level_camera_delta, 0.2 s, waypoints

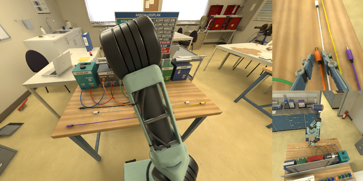R 161 519 462, 58 81 6, 24 -10 -97, 28. Base. Head -9 41. Camera 547, 0 66 75, 100 0 0

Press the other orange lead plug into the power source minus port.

R500500500500500500472 B500500500 E501500
